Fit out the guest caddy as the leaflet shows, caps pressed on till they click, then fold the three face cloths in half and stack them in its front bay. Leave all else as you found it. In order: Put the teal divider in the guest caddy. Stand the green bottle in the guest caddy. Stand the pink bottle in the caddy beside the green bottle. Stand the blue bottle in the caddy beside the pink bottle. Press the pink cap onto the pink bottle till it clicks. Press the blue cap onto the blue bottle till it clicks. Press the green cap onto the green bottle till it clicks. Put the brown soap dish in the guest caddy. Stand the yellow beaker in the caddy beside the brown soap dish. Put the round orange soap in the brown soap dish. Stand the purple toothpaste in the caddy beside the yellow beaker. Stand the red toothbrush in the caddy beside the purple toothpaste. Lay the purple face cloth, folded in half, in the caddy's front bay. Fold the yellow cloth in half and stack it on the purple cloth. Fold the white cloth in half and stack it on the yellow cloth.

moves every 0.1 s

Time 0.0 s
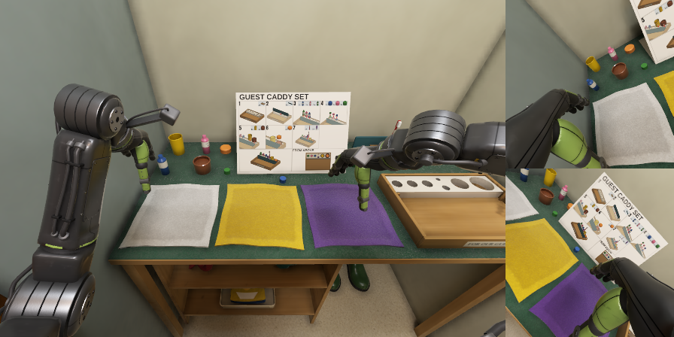C540 R557594346500600499472501596096t515488623i521606624m504606625r487607622l472604602e624537276 L441584351500600500528500404096t515512623i521394624m504394625r487393622l472396602e425594284 E483539

R499499499 L499499499
B501497500
B503491501
R501499499 L501499499 B506482502
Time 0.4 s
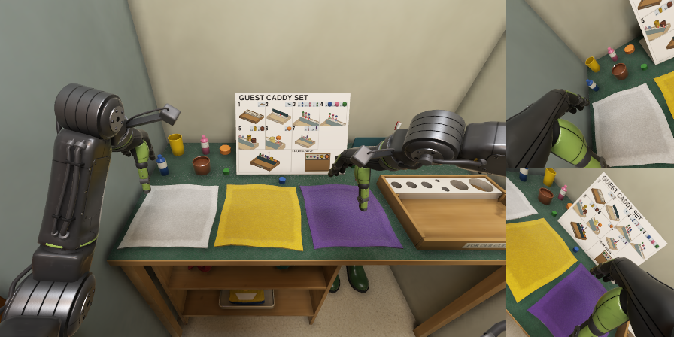C539 R557594347500600499472501596096t515488623i521606624m504606625r487607622l472604602e625537276 L442584351500600500528500404096t515512623i521394624m504394625r487393622l472396602e426594285 E483539

B509472502
B511463503
B514456504
B516450505
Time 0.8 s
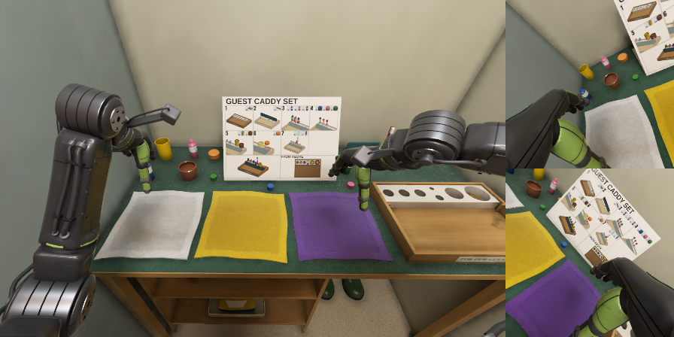C539 R557594346500600499472501596096t515488623i521606624m504606625r487607622l472604602e622538274 L442584351500600500528500404096t515512623i521394624m504394625r487393622l472396602e424594283 E483539

B517446505
B518443505
B518442505
B518442505
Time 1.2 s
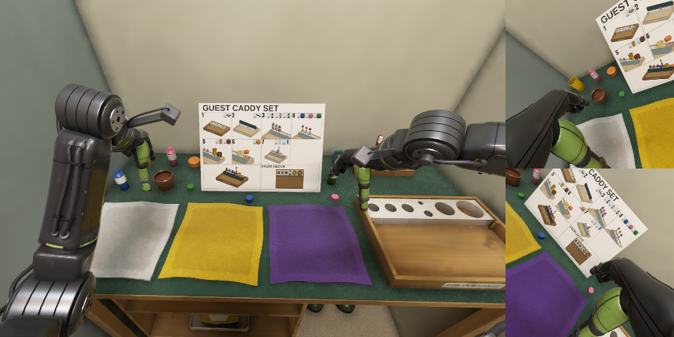C540 R557595346500600499472501596096t515488623i521606624m504606625r487607622l472604602e622538274 L442584351500600500528500404096t515512623i521394624m504394625r487393622l472396602e423594282 E483539

B518444505
B517447504
B515453504
B513459504
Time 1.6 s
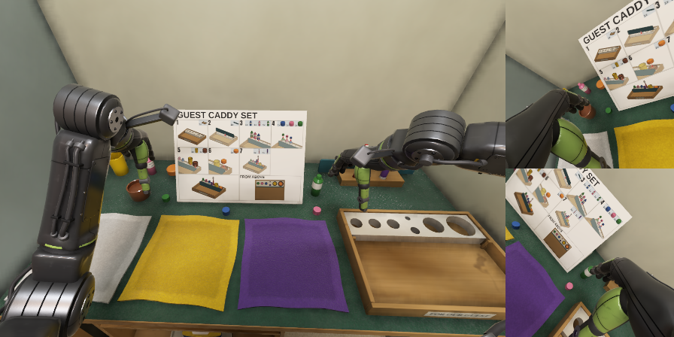C540 R557595346500600499472501596096t515488623i521606624m504606625r487607622l472604602e623537275 L441584351499600500528500404096t515512623i521394624m504394625r487393622l472396602e424594283 E483539

B510466503
B508475502
B505485501
hold
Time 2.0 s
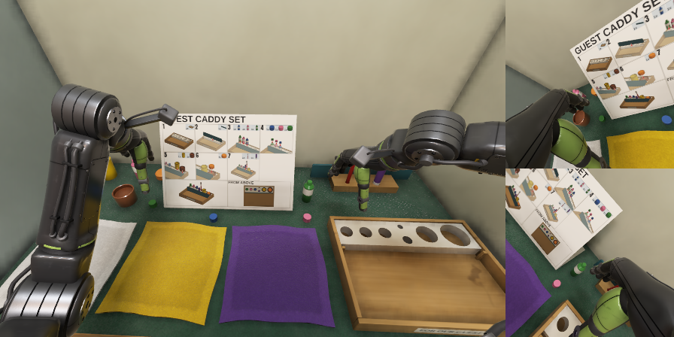C540 R556595345500600499472501596096t515488623i521606624m504606625r487607622l472604602e623537275 L441584350499600500528500404096t515512623i521394624m504394625r487393622l472396602e424594283 E483539

hold
hold
hold
hold
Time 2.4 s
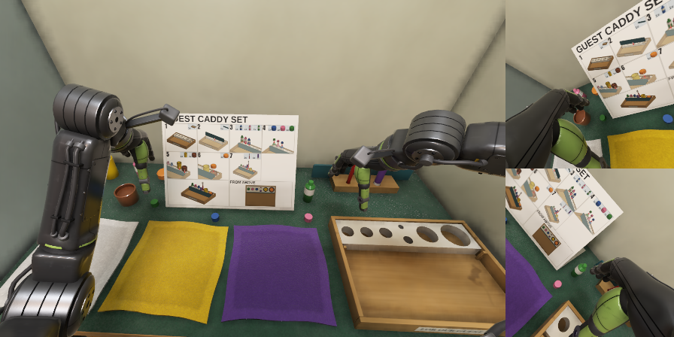C539 R557594346500600499472501596096t515488623i521606624m504606625r487607622l472604602e625537276 L442584351500600500528500404096t515512623i521394624m504394625r487393622l472396602e426594284 E483539

hold
hold
hold
hold
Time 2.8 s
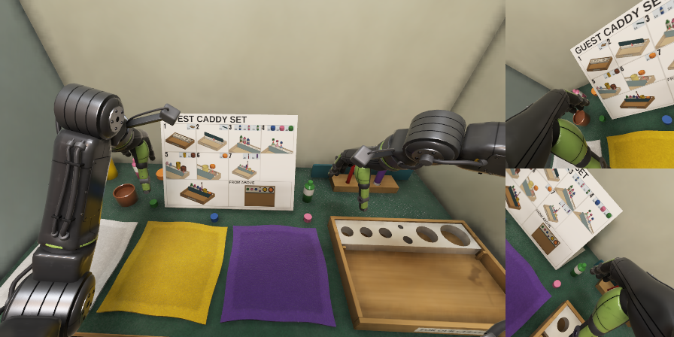C540 R557594346500600499472501596096t515488623i521606624m504606625r487607622l472604602e624537276 L441584351500600500528500404096t515512623i521394624m504394625r487393622l472396602e425594284 E483539

E492500
L500499499 E468501
E435501
E405502
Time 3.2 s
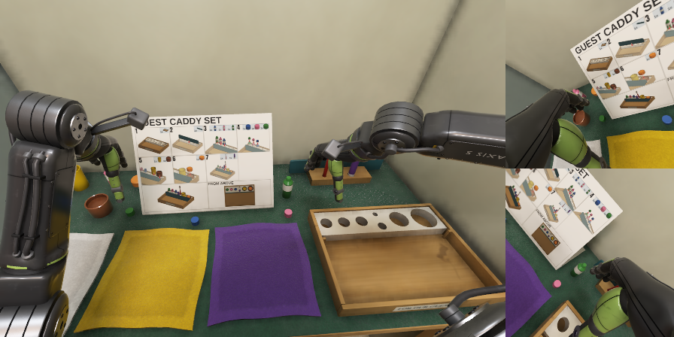C540 R544594352500600499461501592096t515488623i521606624m504606625r487607622l472604602e619537289 L429584344500600500538500408096t515512623i521394624m504394625r487393622l472396602e420593276 E477539

E390502
E396502
E421502
hold
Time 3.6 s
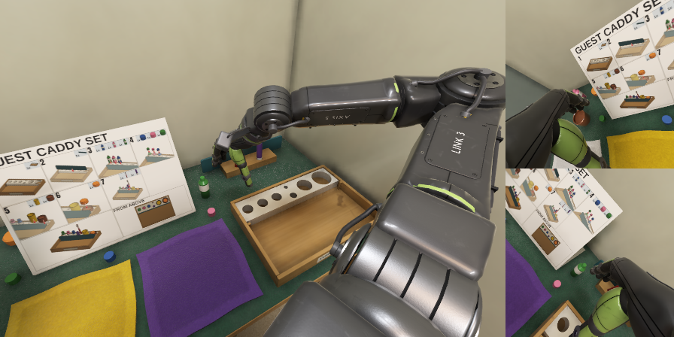C540 R485594358501600499424501565096t515488623i521606624m504606625r487607622l472604602e579537335 L385584299499600500576500435096t515512623i521394624m504394625r487393622l472396602e408593234 E450540

R500499499
hold
hold
hold
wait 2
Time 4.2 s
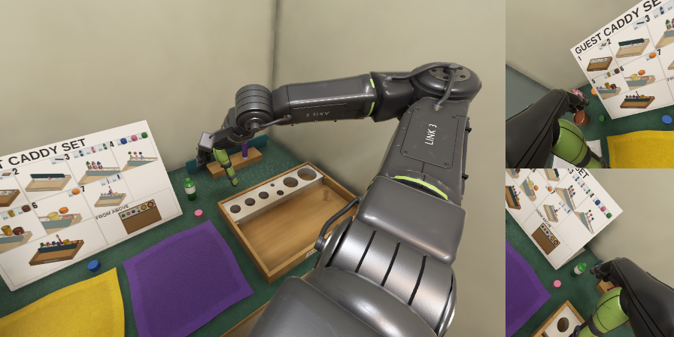C540 R479594357501600499421501562096t515488623i521606624m504606625r487607622l472604602e575537339 L382584294500600500578500438096t515512623i521394624m504394625r487393622l472396602e408593231 E448540

R500499498499500501500
R497500493496501503500
R491503483490502506500e501503501
R485504471481504511500e500505501
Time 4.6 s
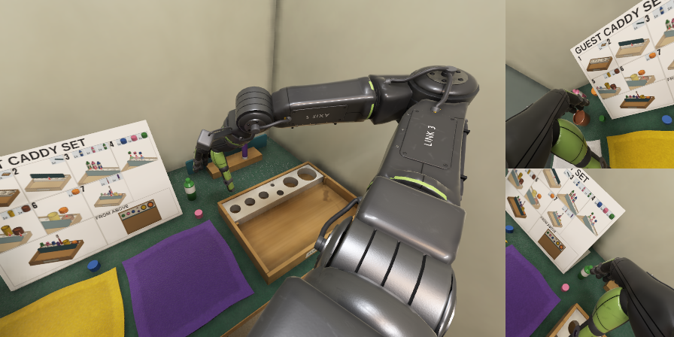C540 R476595352494599488423503563096t515488623i521606624m504606625r487607622l472604602e575538339 L382584294499600500578500438096t515512623i521394624m504394625r487393622l472396602e408593230 E448540

R479503461473507515500e501513503
R474498452464511519500e502517503
R471490448456514521500e501522503
R470480448448517522500e502525502
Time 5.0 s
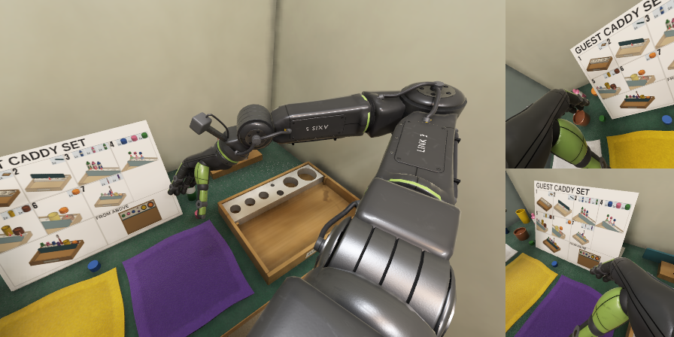C540 R464592330462572442432521570096t515488623i521606624m504606625r487607622l472604602e575545340 L382584294499600500578500438096t515512623i521394624m504394625r487393622l472396602e408593230 E448540

R471469455441520521500e501527502
R473461466435522520500e502529501
R477458482431524517500e503531499
R483461499428524514500
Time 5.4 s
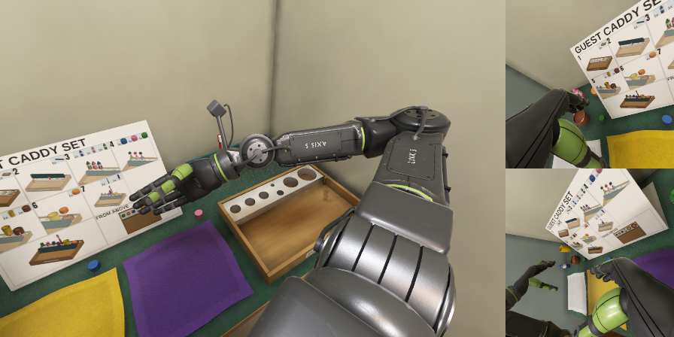C540 R452574319428488431443566549096t515488623i521606624m504606625r487607622l472604602e576556340 L382584294500600500578500438096t515512623i521394624m504394625r487393622l472396602e408594230 E448540

R488466514428524512500
R494481526429524509500
R499495532433522507500
R503508533438520505500
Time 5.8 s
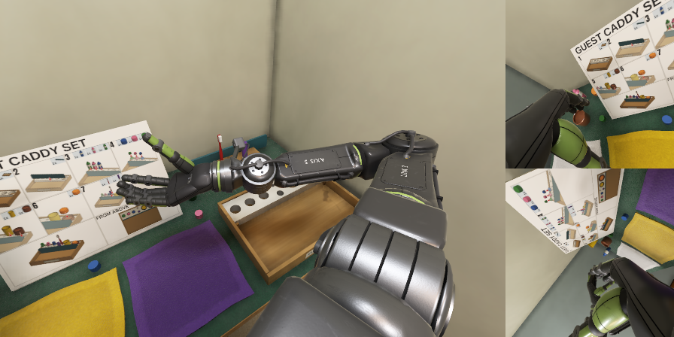C540 R449566334420440503440579490096t515488623i521606624m504606625r487607622l472604602e577568339 L382584294500600500578500438096t515512623i521394624m504394625r487393622l472396602e408593231 E448540

R505517529444518504500
R506522523452516503500
R507522517462513501500
R506519511472510500500
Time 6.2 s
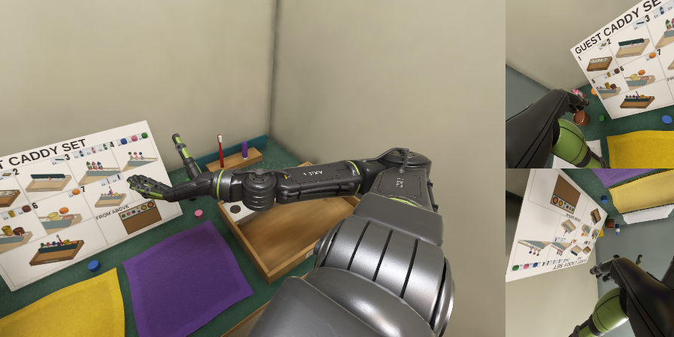C540 R452576346429457556431559458096t515488623i521606624m504606625r487607622l472604602e577577336 L382584294500600500578500438096t515512623i521394624m504394625r487393622l472396602e408593230 E448540

R504513505482506500500
R502506501491503500500
hold
hold
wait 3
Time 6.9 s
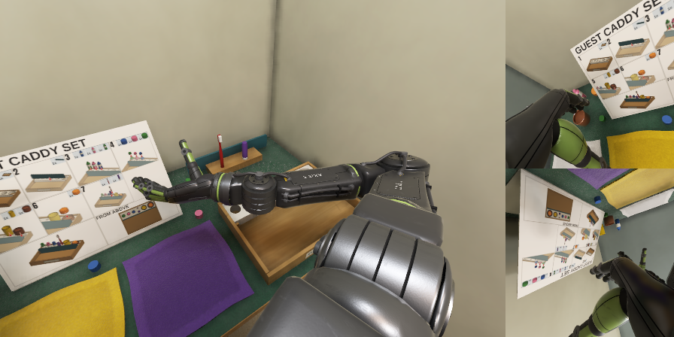C540 R453579347432465564429553454096t515488623i521606624m504606625r487607622l472604602e577579335 L382584294500600500578500438096t515512623i521394624m504394625r487393622l472396602e408593231 E448540

R501497498
hold
hold
hold
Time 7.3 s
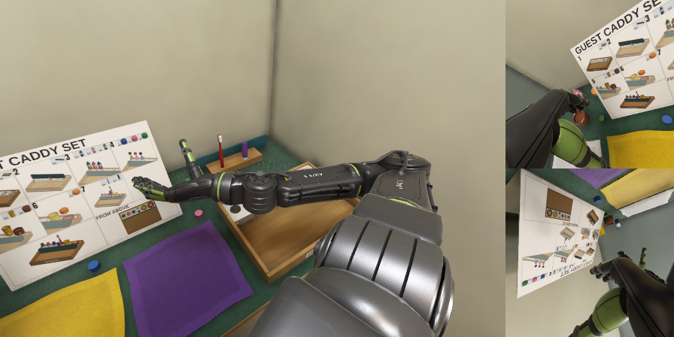C540 R453579347432465564429554454096t515488623i521606624m504606625r487607622l472604602e577578336 L382584294499600500578500438096t515512623i521394624m504394625r487393622l472396602e408593231 E448540

R500498499500501500500
R501498507497503501500
R502499524492508502500
R506500545486516504500e495502503
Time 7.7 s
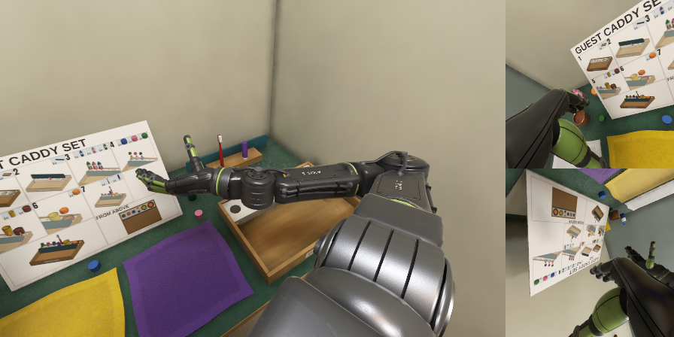C540 R454579355438469572424548456096t515488623i521606624m504606625r487607622l472604602e576579336 L382584294499600500578500438096t515512623i521394624m504394625r487393622l472396602e408593231 E448540

R511499563479523506500
R519499575473528510500
R528499582467533514500e488506506
R537501583462537518500e486504508
